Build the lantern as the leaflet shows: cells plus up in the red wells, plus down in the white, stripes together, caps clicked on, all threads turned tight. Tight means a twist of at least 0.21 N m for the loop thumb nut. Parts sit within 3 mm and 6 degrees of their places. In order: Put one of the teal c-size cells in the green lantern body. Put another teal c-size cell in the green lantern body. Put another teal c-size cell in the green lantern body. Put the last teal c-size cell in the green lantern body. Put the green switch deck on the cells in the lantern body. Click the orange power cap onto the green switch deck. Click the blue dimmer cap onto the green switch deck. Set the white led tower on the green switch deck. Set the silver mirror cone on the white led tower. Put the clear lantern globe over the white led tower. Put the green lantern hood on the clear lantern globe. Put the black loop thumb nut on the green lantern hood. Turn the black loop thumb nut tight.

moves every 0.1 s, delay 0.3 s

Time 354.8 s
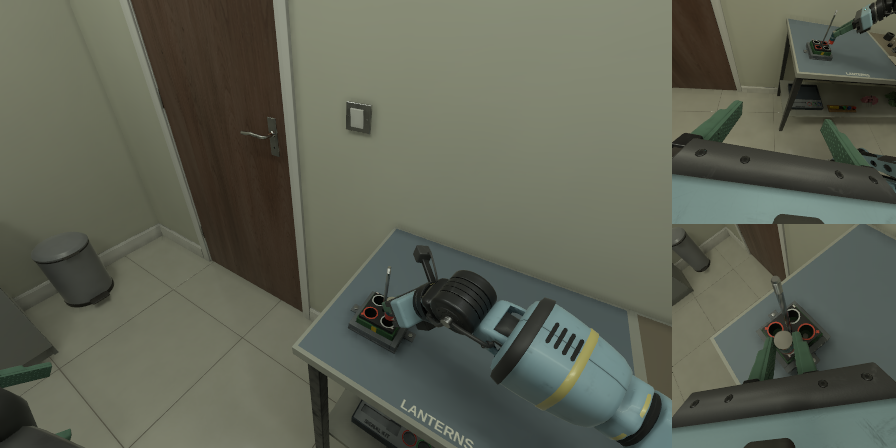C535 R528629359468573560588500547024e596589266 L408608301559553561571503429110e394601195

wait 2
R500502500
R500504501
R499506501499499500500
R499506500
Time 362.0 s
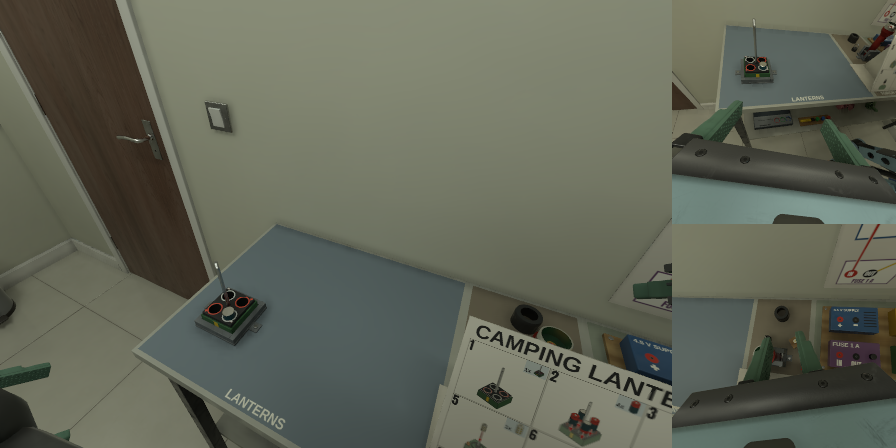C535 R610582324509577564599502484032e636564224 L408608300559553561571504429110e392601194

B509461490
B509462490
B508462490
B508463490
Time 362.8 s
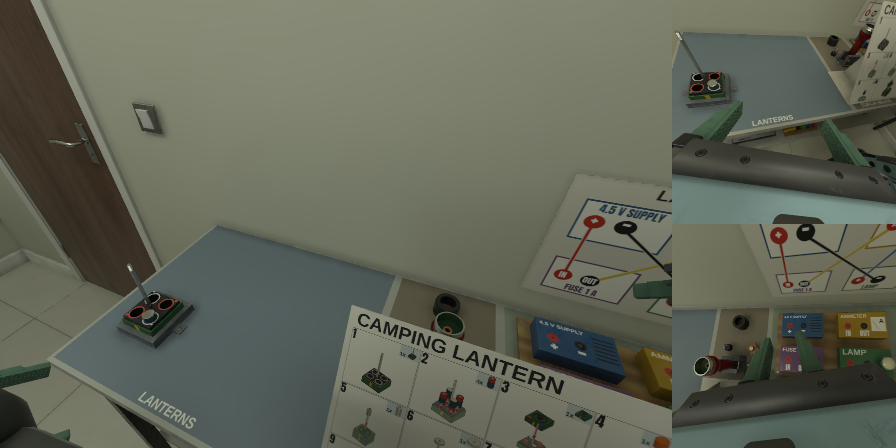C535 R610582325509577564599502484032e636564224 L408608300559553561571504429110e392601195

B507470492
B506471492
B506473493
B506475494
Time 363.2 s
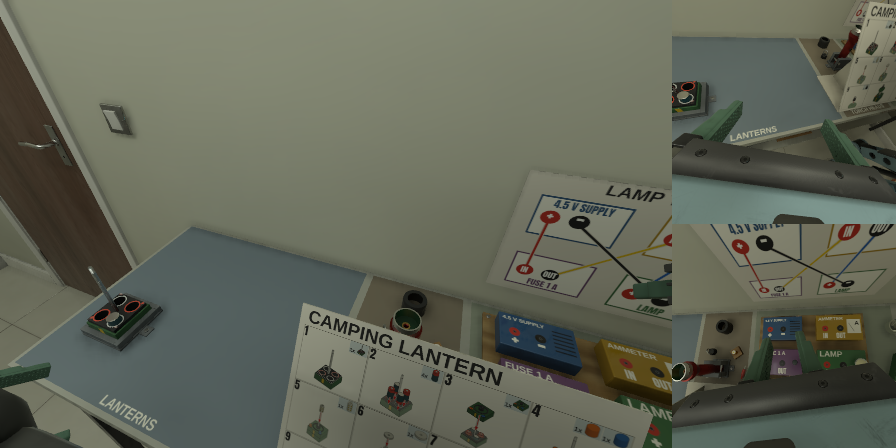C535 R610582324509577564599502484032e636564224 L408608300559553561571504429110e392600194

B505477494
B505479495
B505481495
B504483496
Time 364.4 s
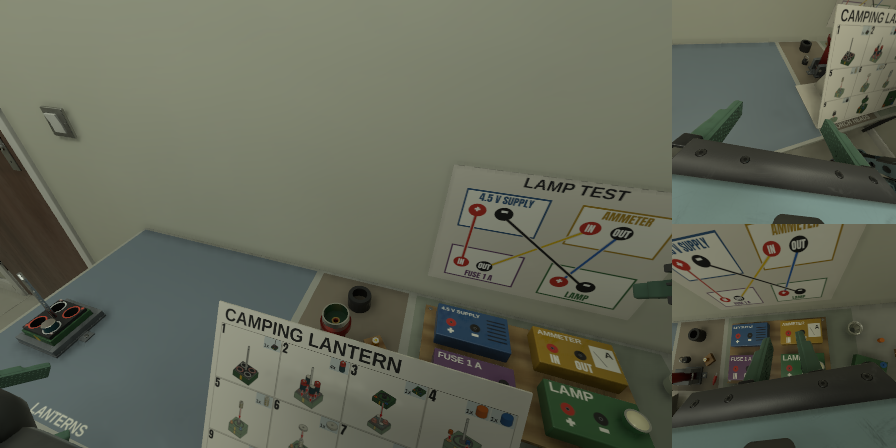C535 R610582324509577564599502484032e638564223 L408608300559553561571504429110e393600194

hold
hold
hold
R512507495500504500512
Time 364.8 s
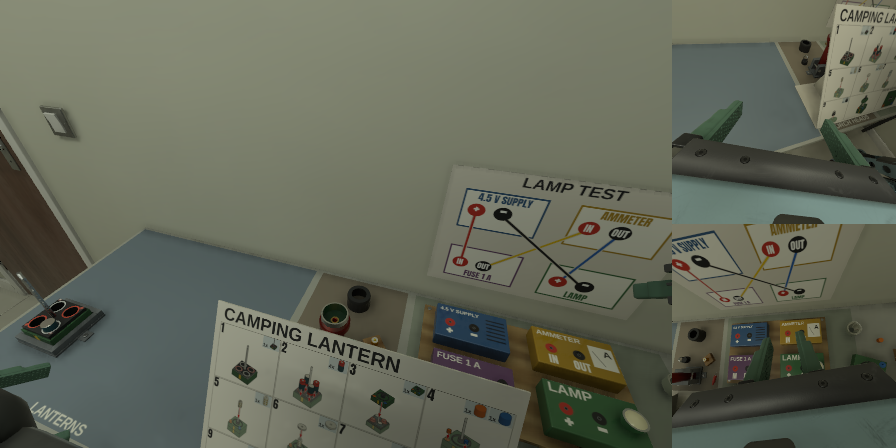C535 R610582324509577564599502484032e638564224 L408608300559553561571503429110e394601195

R524516490500508500500
R537525485499511500500
R546530482499514500500
R551532480499516500500
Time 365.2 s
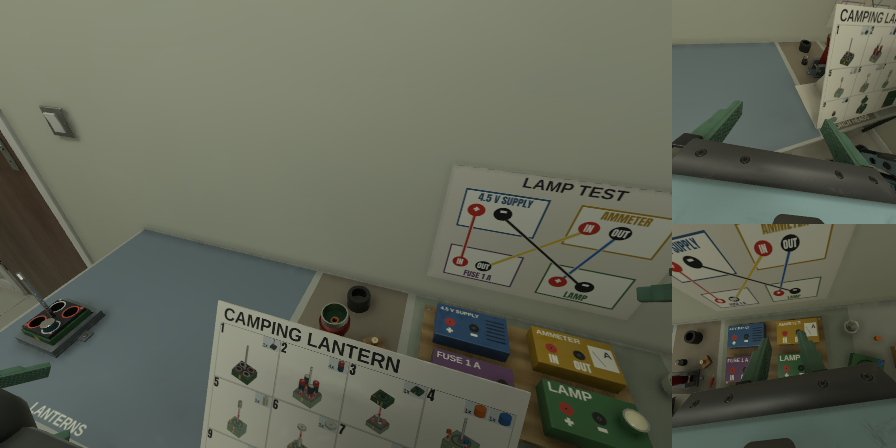C535 R614584323511577563598502480043e639564222 L408608300559553561571503429110e394600194

R551532480499516500500
R551533480499516500500
R550533479499516500500
R551533479499516500500
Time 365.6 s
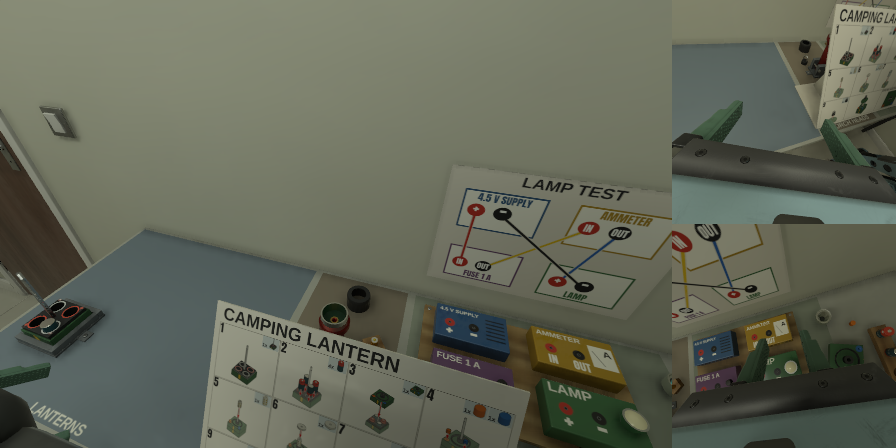C535 R634597316524578558591502460044e640565211 L408608300559553561571504429110e394601195

R551533479499516500500
R550533479499516500500
R549532479499515500500e500502498
R548531479499515500500
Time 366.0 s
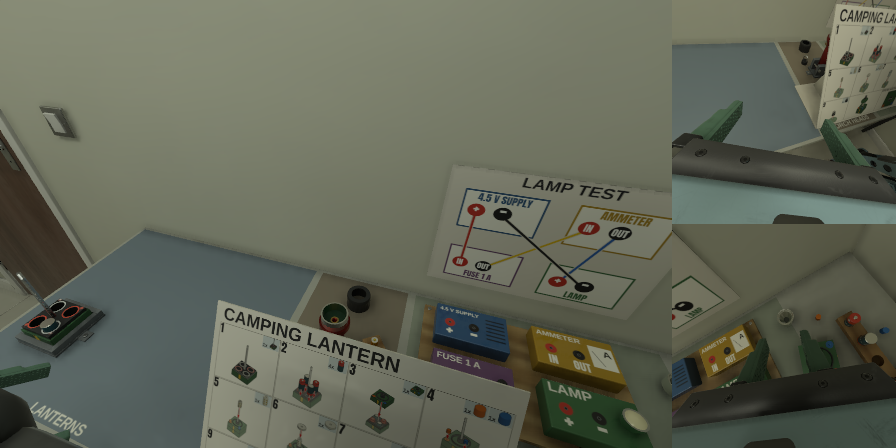C535 R657612307537579550579502439044e641565203 L408608300559553561571504429110e394601195

R545528480499515500500
R534523485499511500500
R522515491499507500500
R510507495
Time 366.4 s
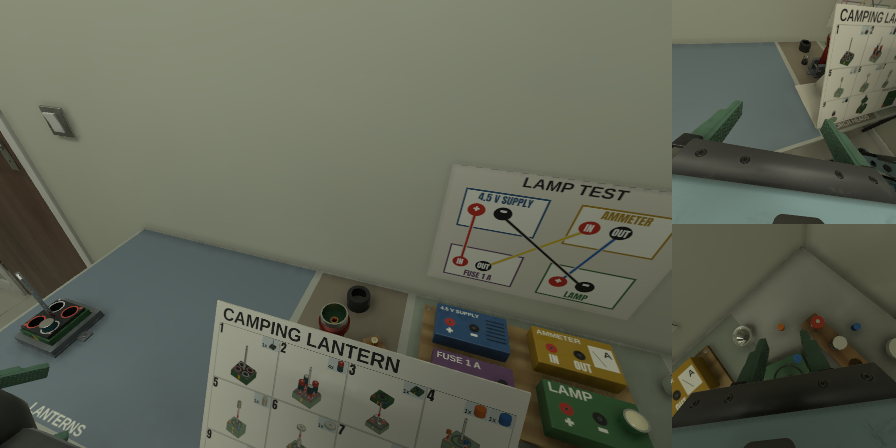C535 R678626297547580538562501422044e640566201 L408607300559553561571504429110e394600194

R503502498500501499500
hold
hold
hold
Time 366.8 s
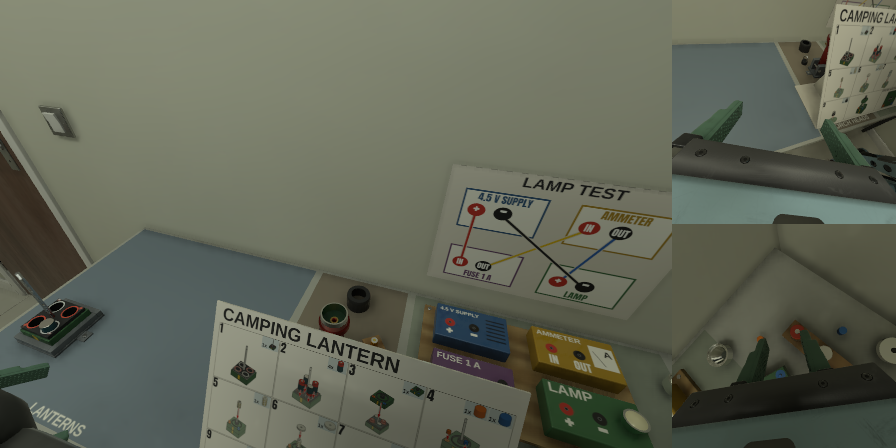C535 R687631294550580533555500417044e640569203 L408607300559553561571504429110e394600194

hold
R507507499
R515515498500501500500
R517520497
R514520498
R508518499
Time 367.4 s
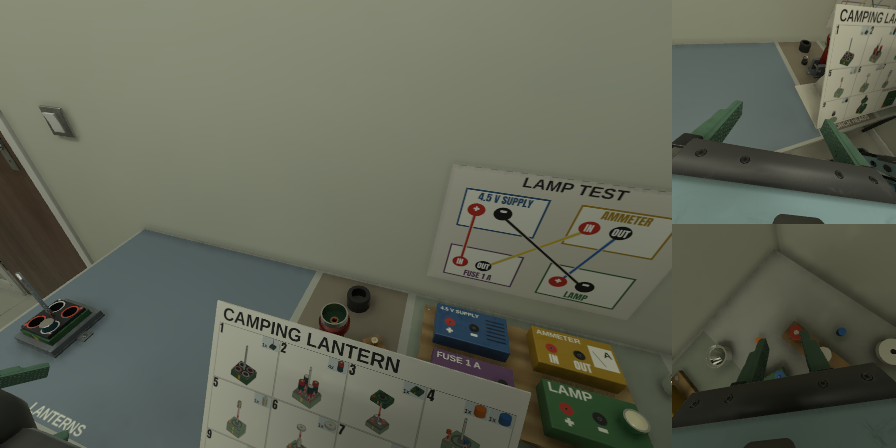C535 R688632294551580533555500416044e640569203 L408607300559553561571504429110e394600194

R504515501
R501509501
hold
R500500500
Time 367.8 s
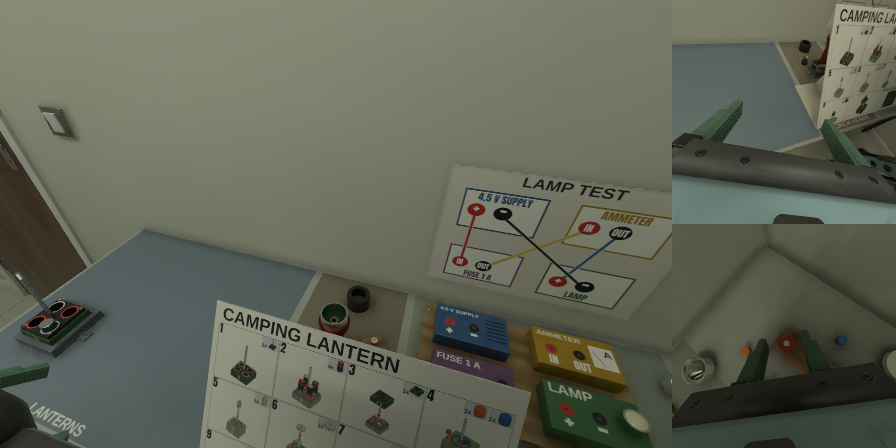C535 R694641293551580533554500416044e638574207 L408607300559553561571504429110e394600194

R500500500500501500470
hold
hold
hold
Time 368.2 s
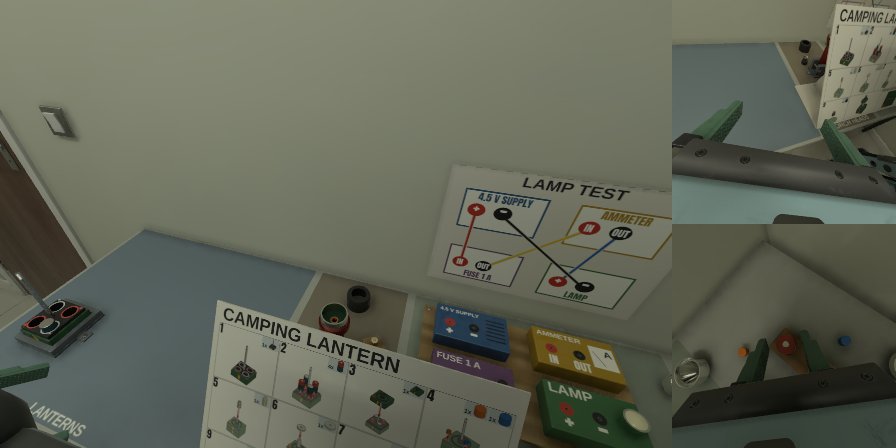C535 R694643293551580533554500416044e638575208 L408607300559553561571504429110e394600194

hold
hold
R500488500
R499477500500499500500
R493473503500496501500
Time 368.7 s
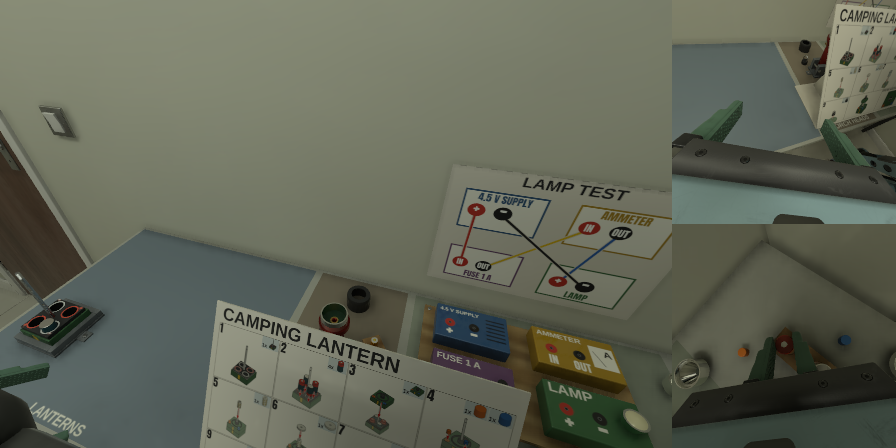C535 R694643293551580532553500415024e638575208 L408607300559553561571504429110e394600194

R483474507500493501500
R468474514500487500500
R454474520500480500500
R447474523500477500500
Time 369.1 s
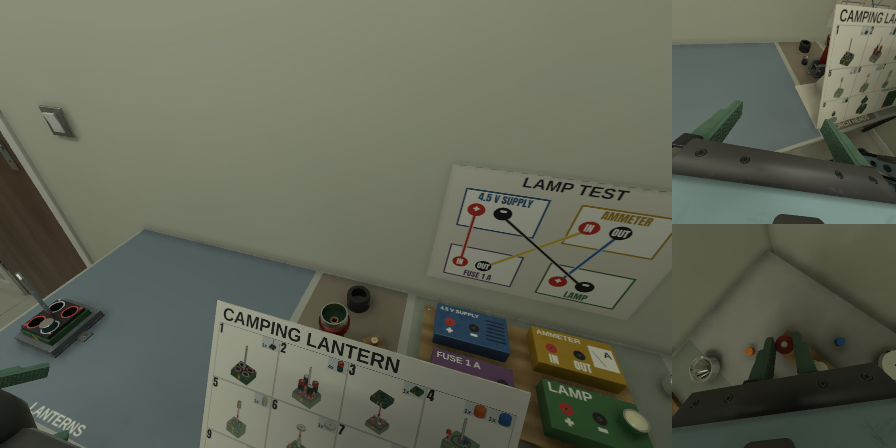C535 R693636294550580534556500417024e639571205 L408607300559553561571504429110e394600194

R446473524500476500500e502488497
R445473523500476501500
R445473523500477501500
R444475522500477501500
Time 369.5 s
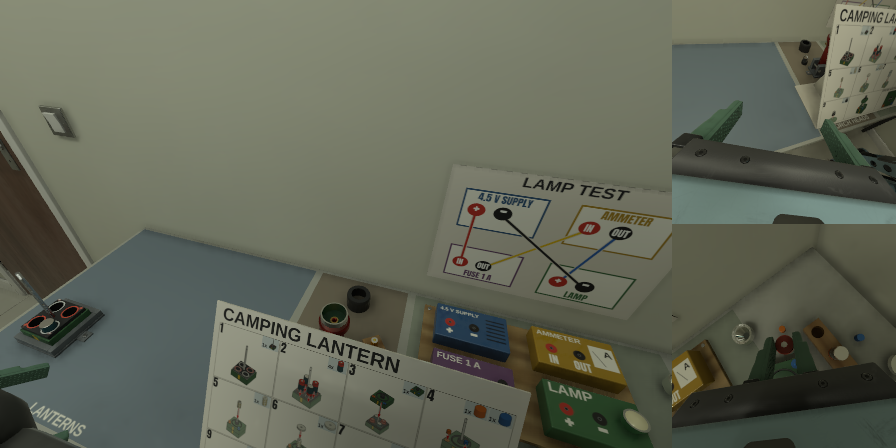C535 R675624301540580546576500434024e640566201 L408607300559553561571504429110e394600194

R444473523500476500500
R444472522500476500500
R444473522500477501500
R446474521500477501500
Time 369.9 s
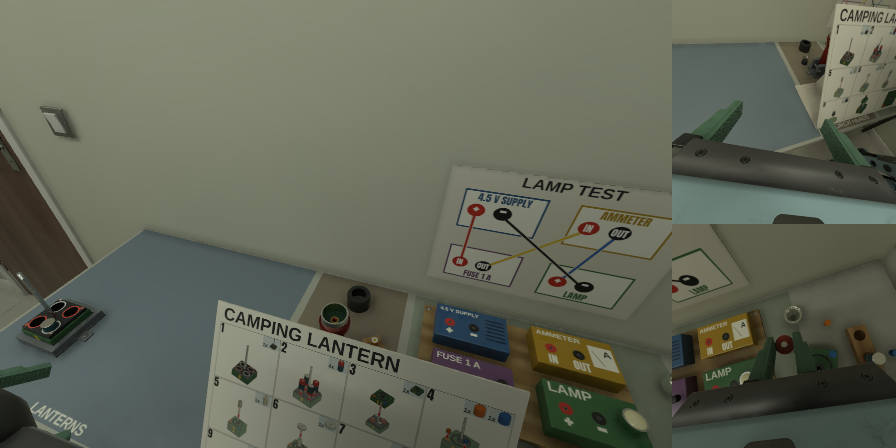C535 R650612311521580556594500465024e641564203 L408608300559553561571503429110e394601195

R450476519500478500500
R461481514500484500500e497499522
R474487510500489501500
R487493505
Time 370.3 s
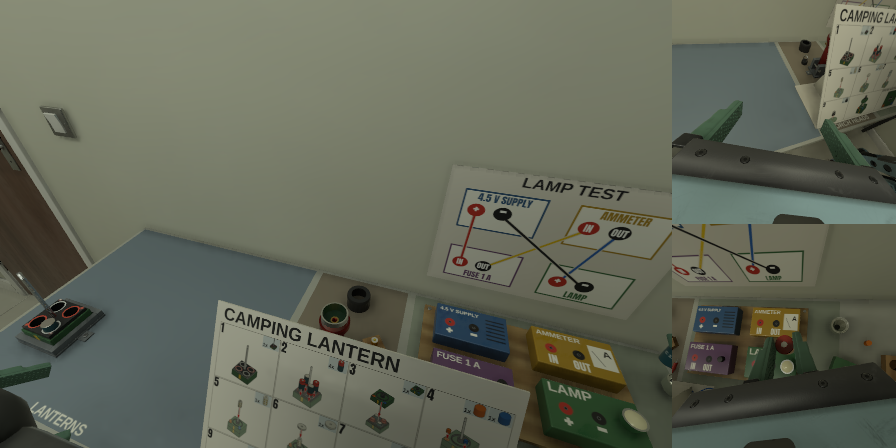C535 R626600320500580560600500500024e640566212 L408608300559553561571504429110e394601195

hold
R500500500500500500500
hold
hold
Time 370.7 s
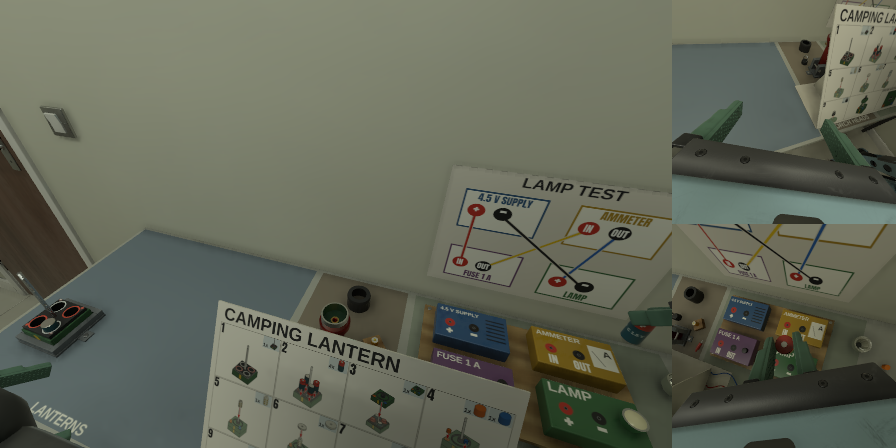C535 R614594325489580559598500518024e639566219 L408608300559553561571504429110e394601195

B500501500
B500504501
B499506502
R499499500 B499508502
B499510502
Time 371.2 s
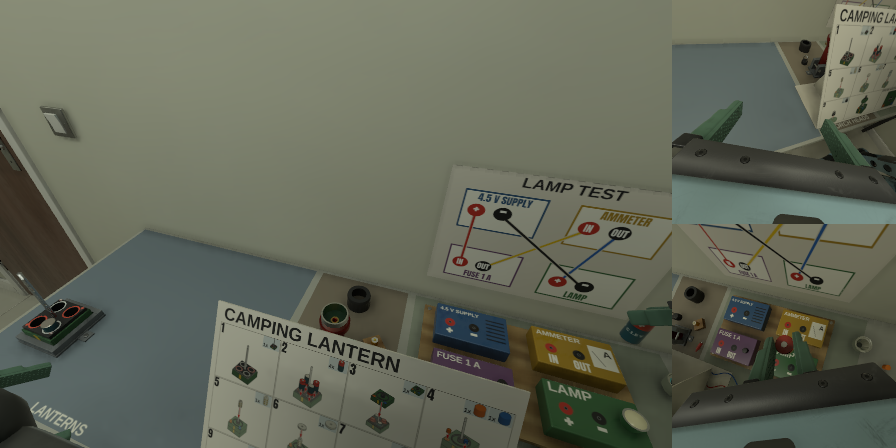C535 R614595325489580559598500518024e639566219 L408608300559553561571504429110e394601195

B499513503
B498515504
B498517504
B498519505
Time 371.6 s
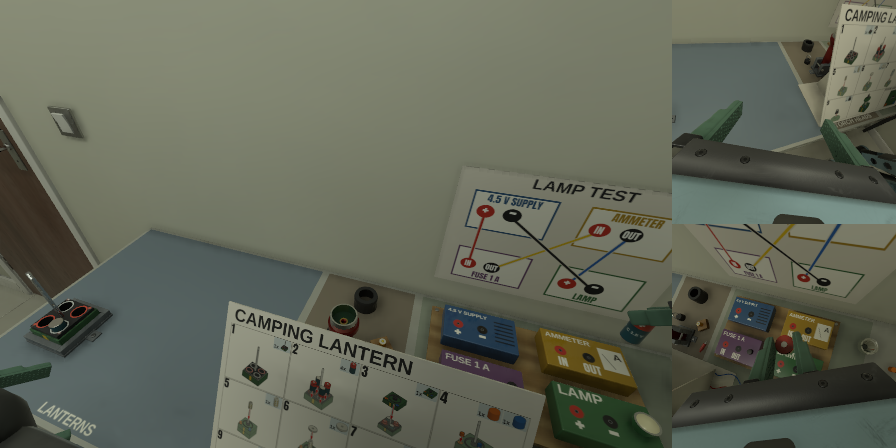C535 R614594325489580559598500518024e639566219 L408608301559553561571504429110e394601195

B498521505
B497523506
B497525506
B497527507
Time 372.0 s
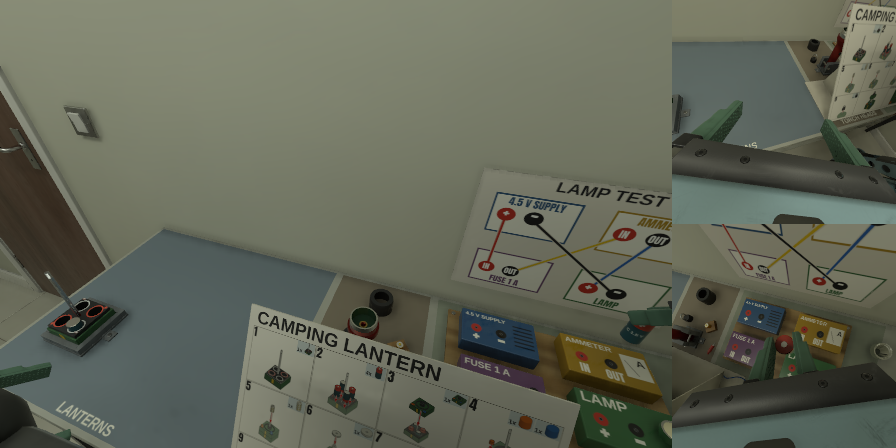C535 R614594325489580559598500518024e640566218 L408608301559553561571504429110e395601195

B497529507
B496531508
B496532508
B496533508
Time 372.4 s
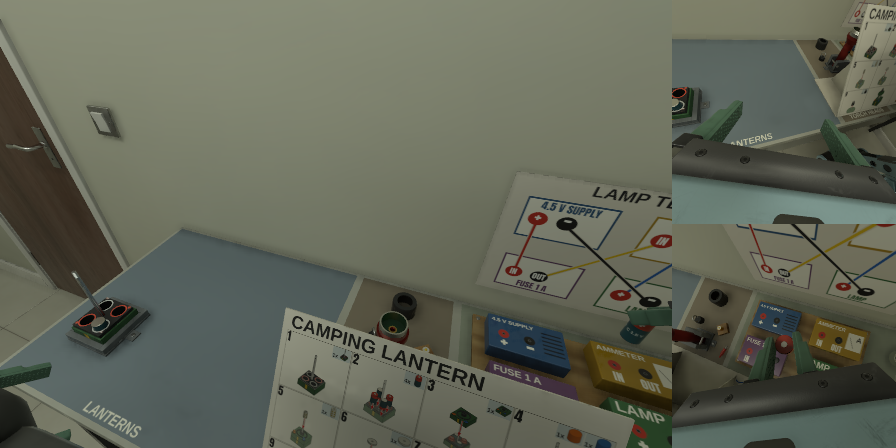C535 R614594325489580559598500518024e640566218 L408608301559553561571504429110e395601195

B496534508
B496535509
R500500500 B496536509
B496537509
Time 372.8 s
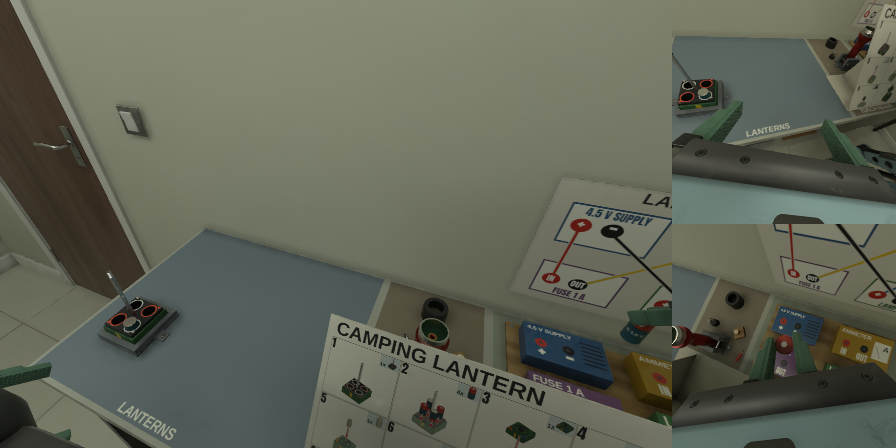C535 R614594325489580559598500518024e641566218 L408608300559553561571504429110e396601195

B496538510
B495539510
B495539510
B495539510
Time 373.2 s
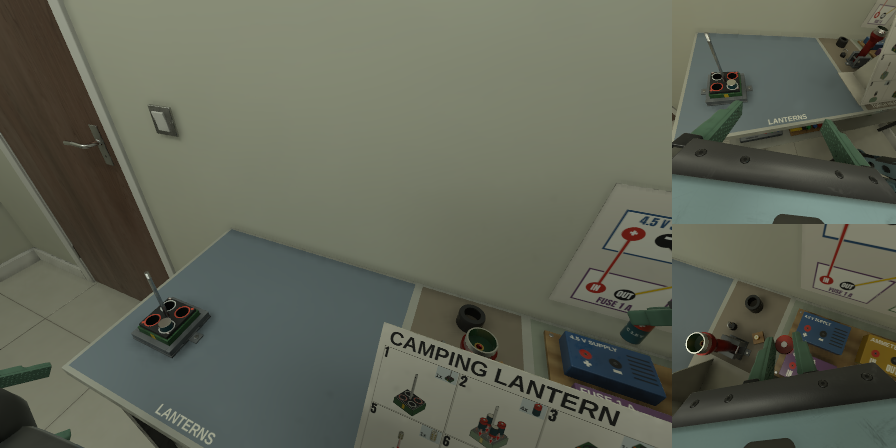C535 R614594325489580559598500518024e641566218 L408608300559553561571504429110e396601195

B496540510
B496540510
B495540510
B495539510
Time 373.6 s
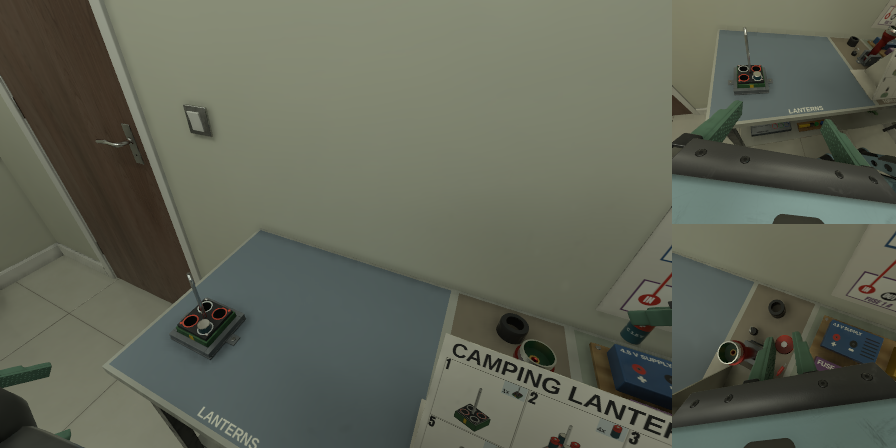C535 R614594325489580559598500518024e641566218 L408608301559553561571504429110e396601195

B495539509
B496539509
B496538509
B496537510
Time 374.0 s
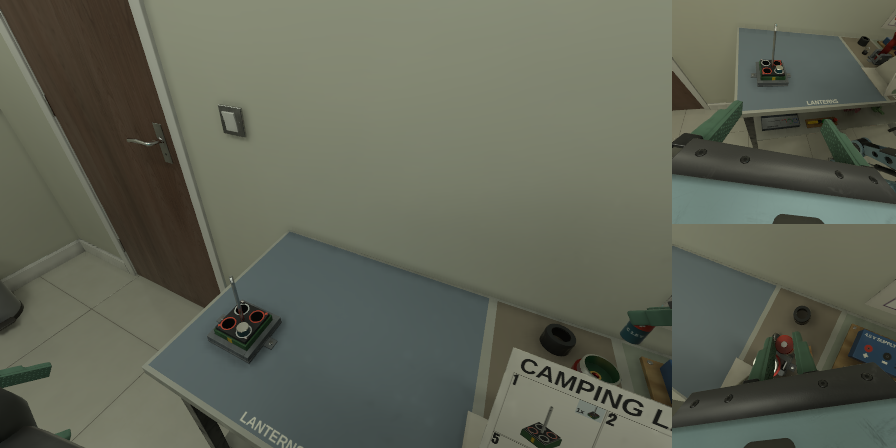C535 R614594325489580559598500518024e641566218 L408608301559553561571504429110e396601195

B496536509
B496535509
B496534509
B496533508
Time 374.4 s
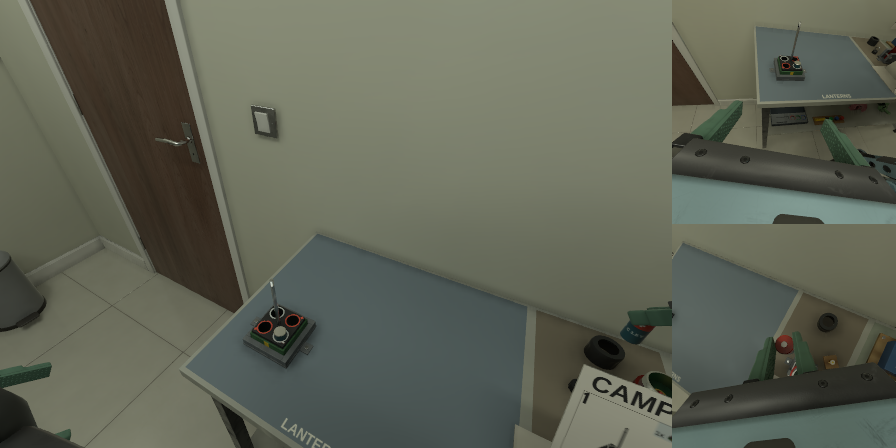C535 R614594325489580559598500518024e641566218 L408608300559553561571503429110e396601195

B496531507
B496529507
B497528507
B497527507
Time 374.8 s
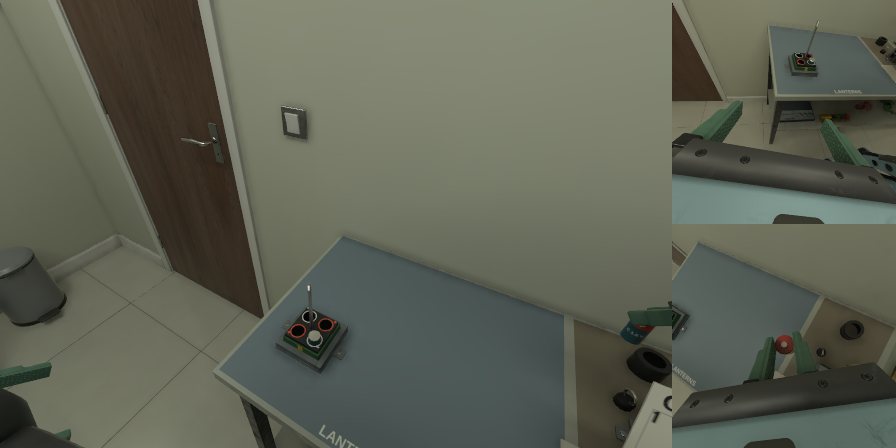C535 R614594325489580559598500518024e641566218 L408608300559553561571503429110e396601195

B497525507
B497523506
B498520505
B498518504
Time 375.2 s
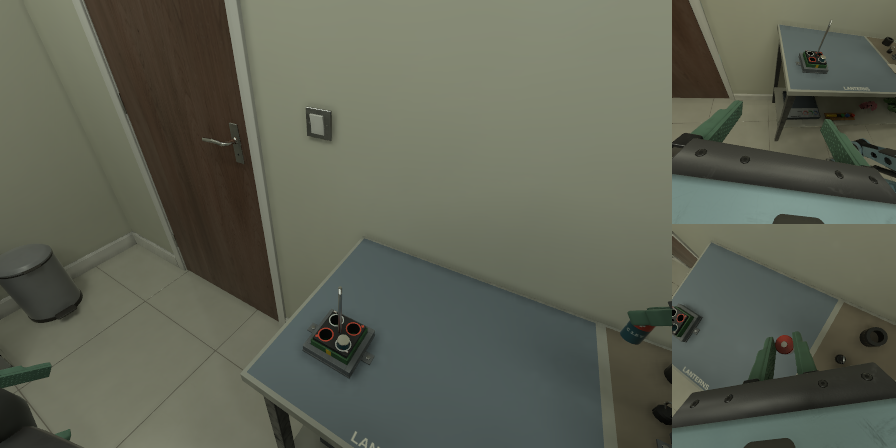C535 R614594325489580559598500518024e640566218 L408608300559553561571503429110e395601195

B498517504
B499515504
B499512503
B499510502
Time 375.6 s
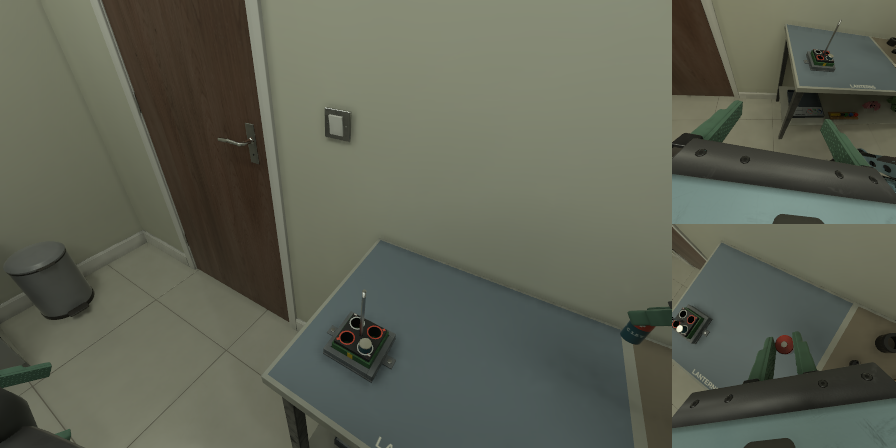C535 R614594325489580559598500518024e640566218 L408608300559553561571504429110e395601195

B499507502
B499505502
hold
hold
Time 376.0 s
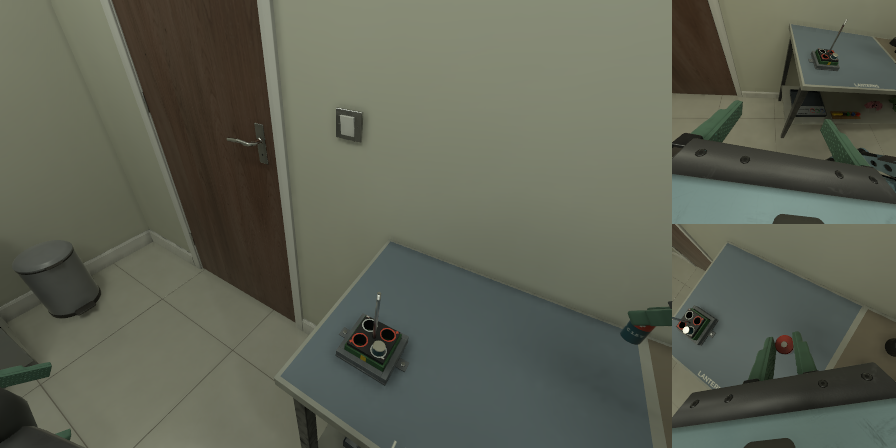C535 R614594325489580559598500518024e639566219 L408608300559553561571503429110e394601195

hold
R488505504500495500500
R473510510500489500500
R459515515500484500500
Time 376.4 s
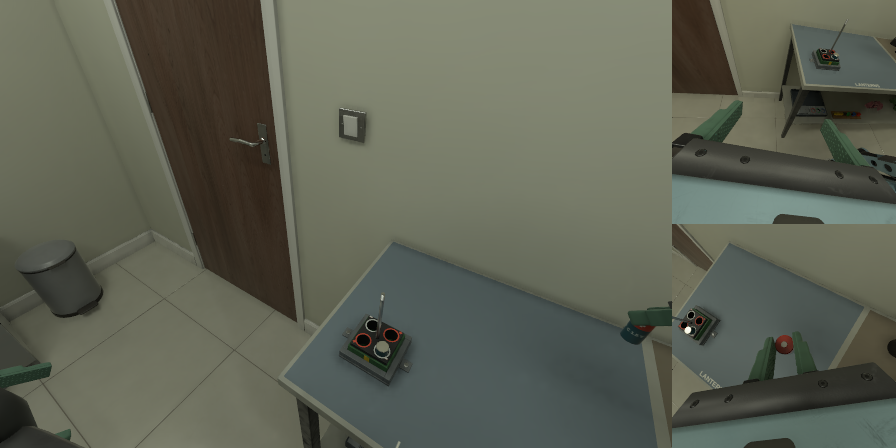C535 R614594325489580559598500518024e639566219 L408608301559553561571504429110e394601195

R450519518500480500500
R446521519500477500500
R445521519500477500500
R444521518500477500500
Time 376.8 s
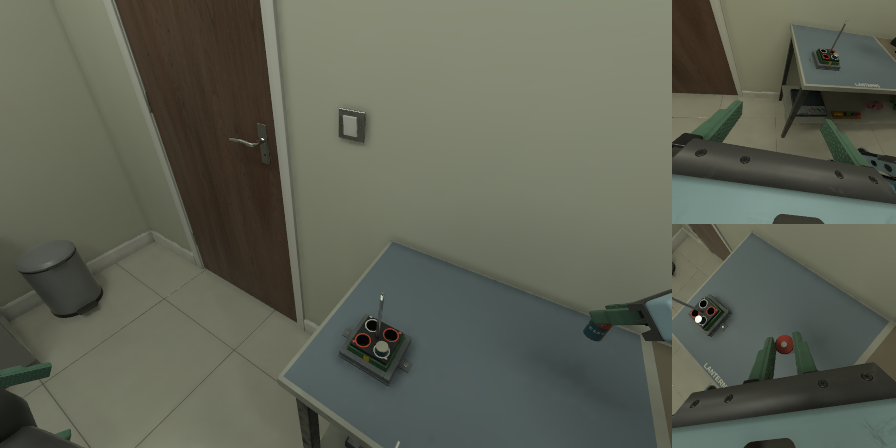C535 R600599330478580556593500536024e637569225 L408608301559553561571504429110e394601195

R445521518500477500500
R446520518500477500500
R445520518500477501500
R445521517500477500500
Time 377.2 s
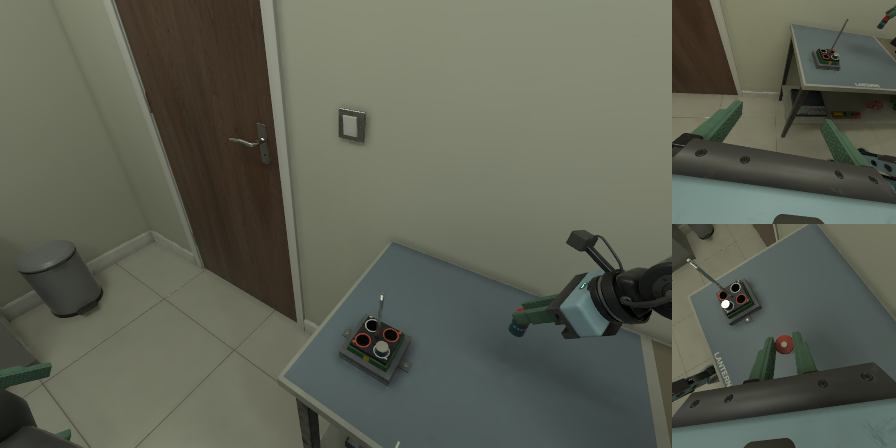C535 R576609338460580545575500566024e628577240 L408608300559553561571504429110e394601195

R447521517501478500500
R449520517501478500500
R452518515500480500500
R463513511500485500500
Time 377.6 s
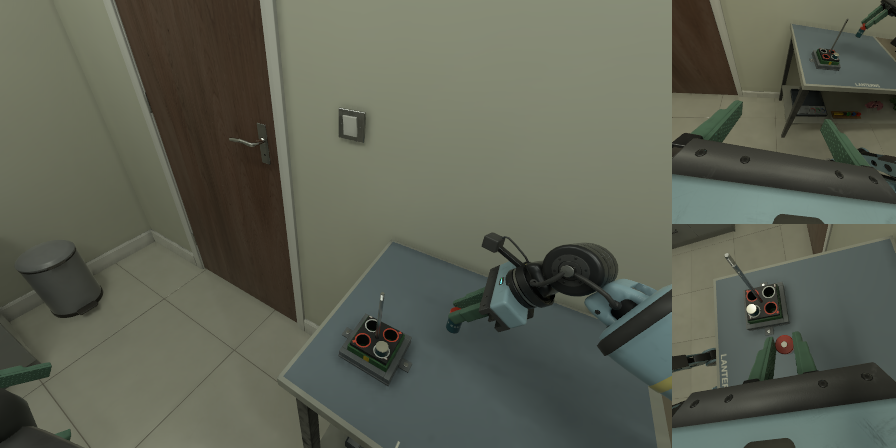C535 R552618345447580528547501588024e613581257 L408608300559553561571504429110e394601195

R477509507501490500500
R490505503501495500500
R497501501
hold
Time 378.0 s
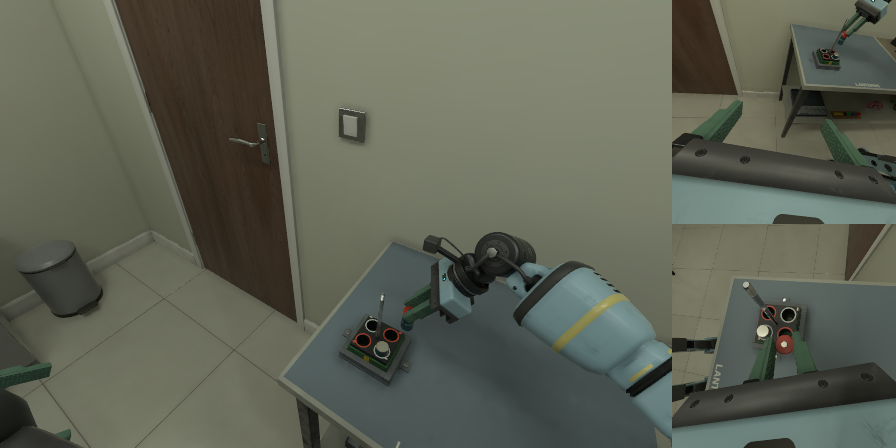C535 R533625351441580513522500598024e595582271 L408608300559553561571503429110e394601195

hold
R492505500
R485511499499500500500
R487515499
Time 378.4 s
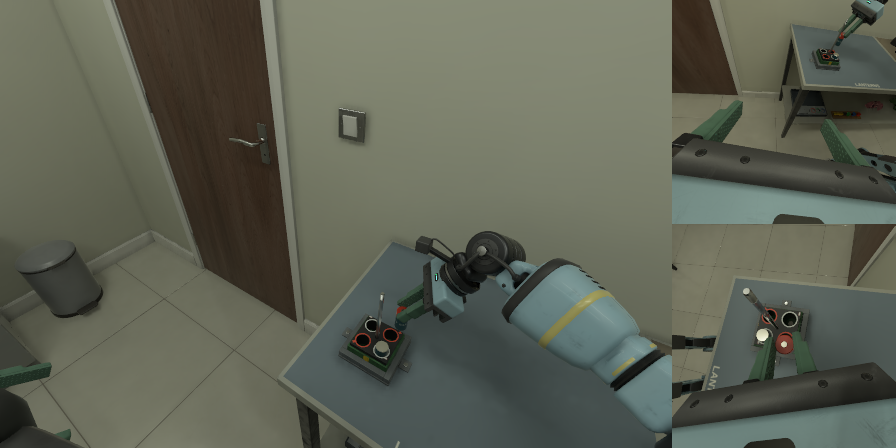C535 R531626352441580512519500598024e591582273 L408608300559553561571504429110e394601195

R495515500500500499500
R499510499
hold
R501500500
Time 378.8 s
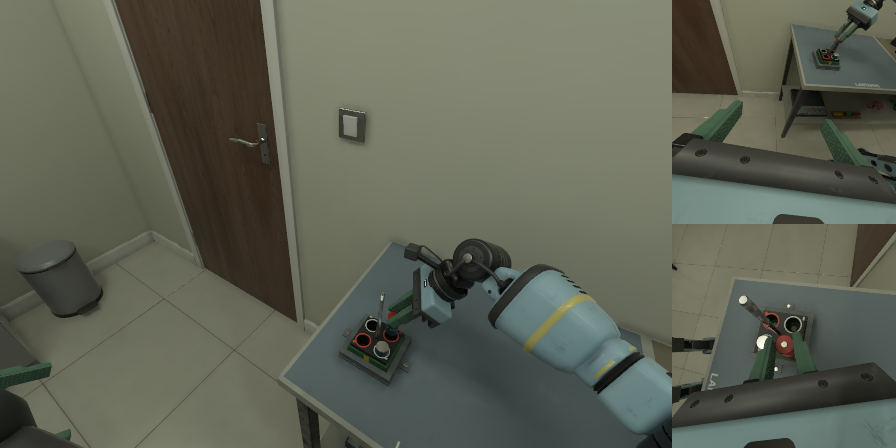C535 R527631352441580511519501598024e588583273 L408608300559553561571503429110e394601195

hold
hold
R500502500500500501500
R501505500
R501506500
